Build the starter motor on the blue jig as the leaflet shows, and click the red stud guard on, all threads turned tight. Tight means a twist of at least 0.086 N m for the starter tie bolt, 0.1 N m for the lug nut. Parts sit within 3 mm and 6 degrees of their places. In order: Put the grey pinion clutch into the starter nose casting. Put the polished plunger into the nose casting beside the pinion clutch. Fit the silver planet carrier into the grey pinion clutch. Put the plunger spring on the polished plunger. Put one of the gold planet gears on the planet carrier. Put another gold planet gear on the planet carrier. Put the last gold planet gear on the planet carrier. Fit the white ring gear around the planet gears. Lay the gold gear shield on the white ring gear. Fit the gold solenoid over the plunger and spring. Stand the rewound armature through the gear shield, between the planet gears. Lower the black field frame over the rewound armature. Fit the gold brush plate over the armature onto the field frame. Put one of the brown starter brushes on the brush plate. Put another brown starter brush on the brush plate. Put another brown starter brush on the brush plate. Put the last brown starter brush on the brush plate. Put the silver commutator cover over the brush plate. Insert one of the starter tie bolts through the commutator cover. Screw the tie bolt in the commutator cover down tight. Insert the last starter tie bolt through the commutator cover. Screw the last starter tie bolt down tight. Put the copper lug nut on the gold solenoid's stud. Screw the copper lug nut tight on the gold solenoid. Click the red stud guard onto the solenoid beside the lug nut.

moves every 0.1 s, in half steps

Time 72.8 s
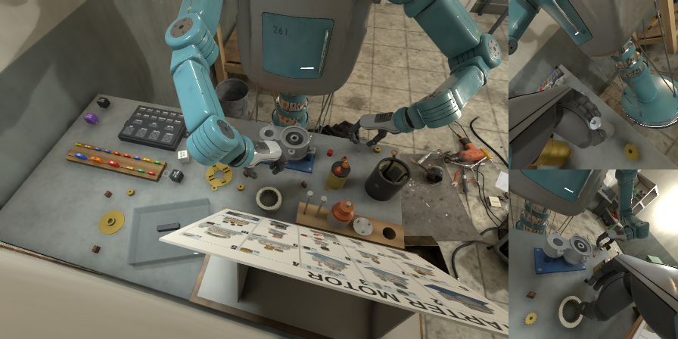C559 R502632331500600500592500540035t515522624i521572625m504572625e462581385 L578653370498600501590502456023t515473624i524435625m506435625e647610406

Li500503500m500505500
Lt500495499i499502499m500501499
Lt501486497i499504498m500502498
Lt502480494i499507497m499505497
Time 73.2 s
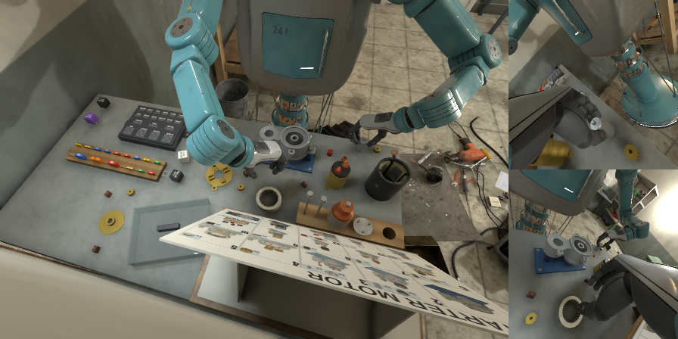C559 R502632331500600500592500540035t515522624i521572625m504572625e462581385 L578653370498600501590502456021t515473624i524438625m507438625e647610406

Lt502481494i499508497m499507497
L500498500i498510497m500508497
Lt502484495
L500490500m500508497
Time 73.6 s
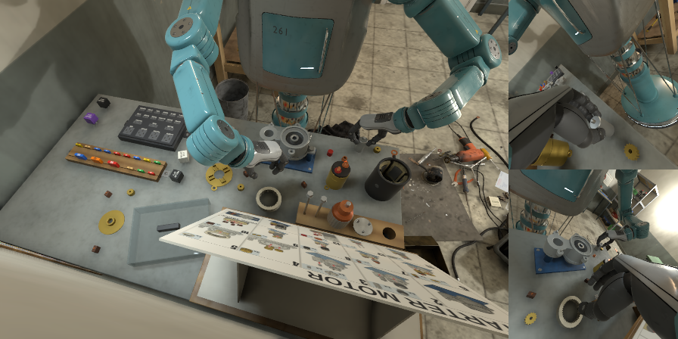C559 R502632331500600500592500540035t515522624i521572625m504572625e462581385 L578653370498600501590502456018t515470624i524437625m506437625e647610406

L500476500500498500500
L488454499500494500500
L470430499498488501500
L447418498500484500500
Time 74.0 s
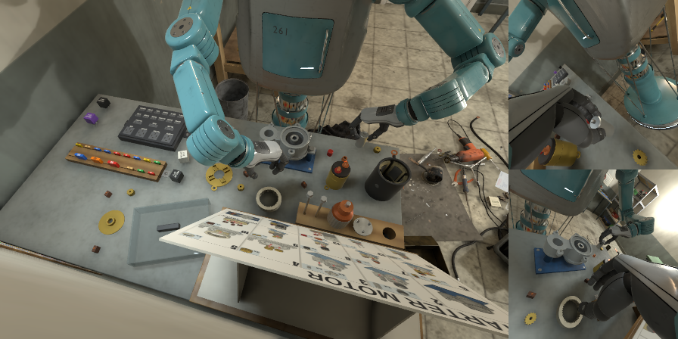C559 R502632331500600500592500540035t515522624i521572625m504572625e462581385 L576644369498600501592502460018t515470624i524437625m506438625e648608404

L425416498500480500500
L407424498500478500500e438528431
L396432499501478502500e418532423
L390442500501478502500
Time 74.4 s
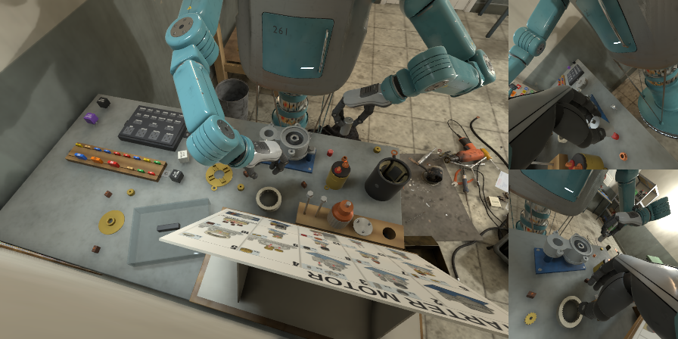C559 R502632331500600500591500540035t515522624i521572625m504572625e463580385 L558628369499600501596502473018t515470624i524437625m506438625e636613390

L386450497501478502500
L382456497501478502500
L380464498500478500500
L380474498500478500500
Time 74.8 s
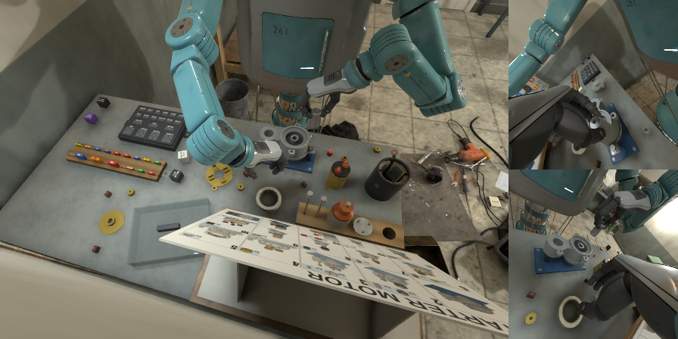C559 R502632331500600500592500540035t515522624i521572625m504572625e462580385 L534620369499600501599501489018t515470624i524437625m506438625e613615374

L378486499499478503500e382504466
L387504499499480503500e396510485
L405526499501482502500
L434538498501484502500
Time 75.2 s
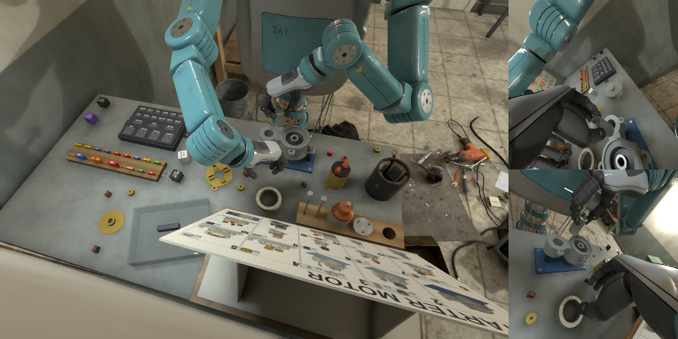C559 R501632331500600500592500540035t515522624i521572625m504572625e462581385 L511620369499600501600501503018t515470624i524437625m506438625e592616369

L465542497501488502500
L487532497498492501500
L497518499
hold
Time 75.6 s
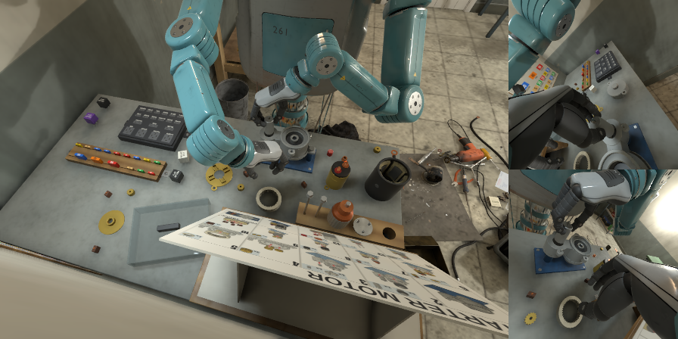C559 R502632331500600500591500540035t515522624i521572625m504572625e462581385 L506626368498600500600502509018t515470624i524437625m506438625e590619372

hold
hold
L502500499503500501500
L503500496504500504500t501484495
L503502496504500504500
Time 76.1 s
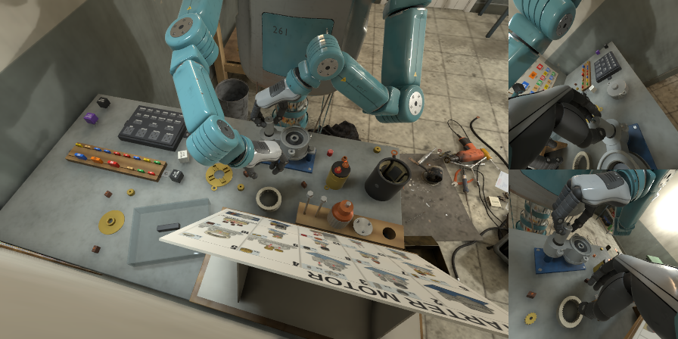C559 R501632331500600500592500540035t515522624i521572625m504572625e462581385 L506627368497600502600503509018t515470624i524437625m506438625e591619372

L502506499
L500508500
L500506500
L500504500
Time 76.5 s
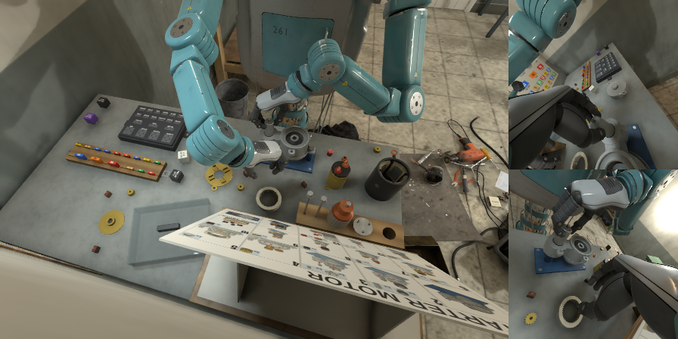C559 R501632331500600500592500540035t515522624i521572625m504572625e462581385 L506628368496600503600504509018t515470624i524437625m506438625e592620373

L500504500
L500506500
L500508500
L500510500
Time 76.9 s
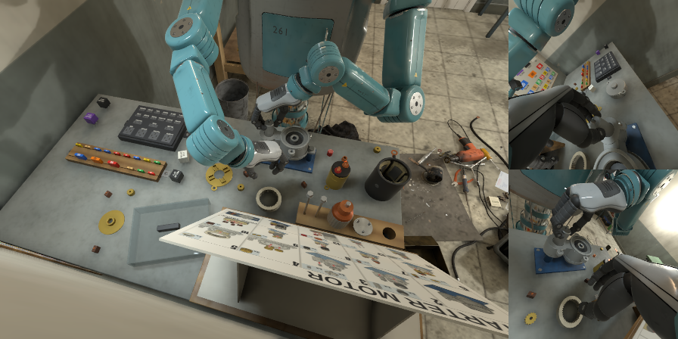C559 R501632331500600500592500540035t515522624i521572625m504572625e462581385 L506630368496600502600504509018t515470624i524437625m506438625e592621374

L500510500
L500510500
L500510500
L500510500
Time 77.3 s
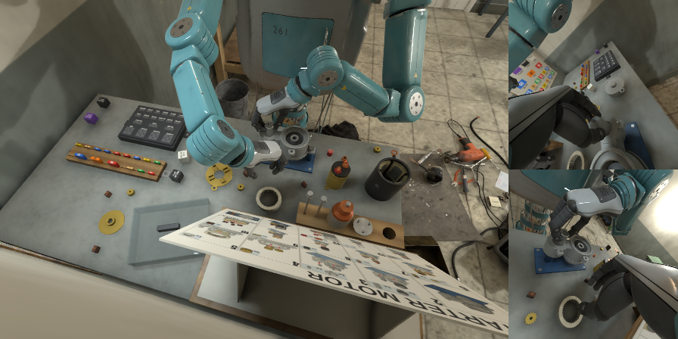C559 R502632331500600500592500540035t515522624i521572625m504572625e462581385 L506632368496600503600504509018t515470624i524437625m506438625e593621375

L500510500
L500512500
L500512500
L500510500
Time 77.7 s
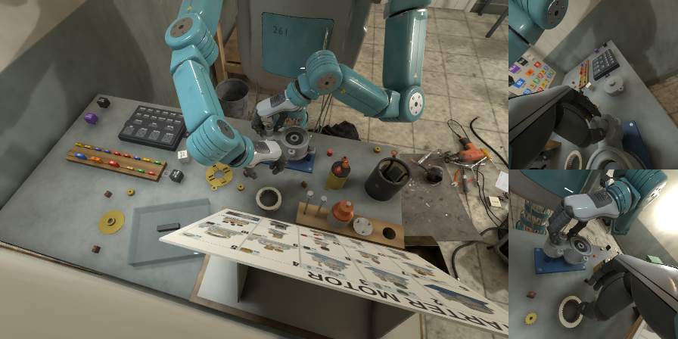C559 R502632331500600500592500540035t515522624i521572625m504572625e462581385 L506634368496600503600504509018t515470624i524437625m506438625e594622376

L500506500
hold
L500500500
hold
hold
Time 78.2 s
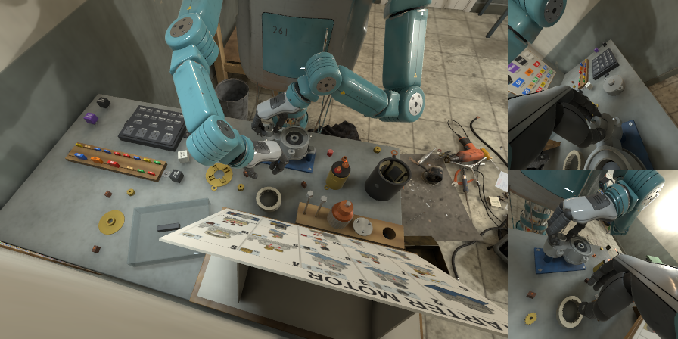C559 R502632331500600500592500540035t515522624i521572625m504572625e462581385 L506635368496600502600504509018t515470624i524437625m506438625e594623376

L500502500t500492498i499505499m500504499
Lt501500500i500501500m500501500
Lt500501500i500499500m500499500
Lt500501500i500498500m500498500
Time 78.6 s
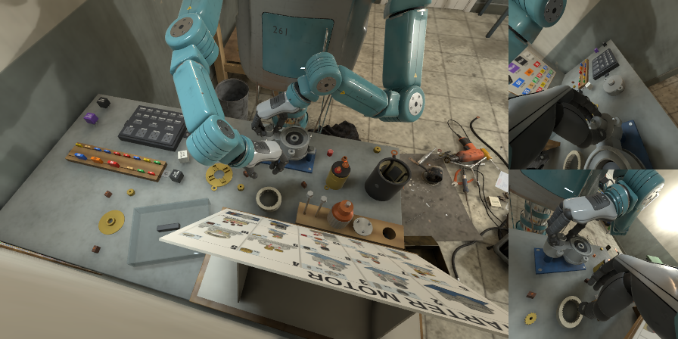C559 R502632331500600500592500540035t515522624i521572625m504572625e462581385 L506635368496600502600504509020t515472624i524436626m506437625e594623376

Lt500501500i500498500m500497500
Lt500502500i500497500m500497500
Lt500507500i500493500m500493500
Lt500506500
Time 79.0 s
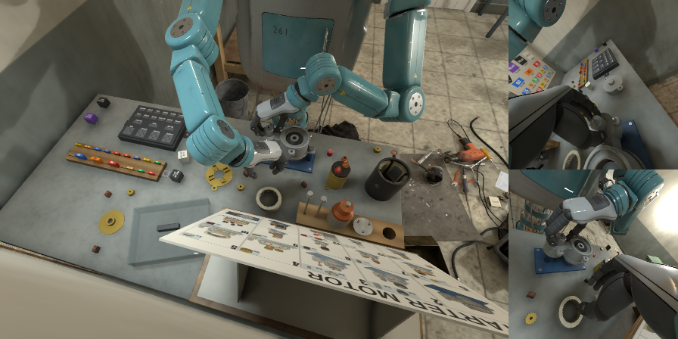C559 R502632331500600500592500540035t515522624i521572625m504572625e462581385 L506636368496600502600504509027t515475624i524432626m506433625e594623376

Lt500504500m500495500
hold
L500492500
L500478500
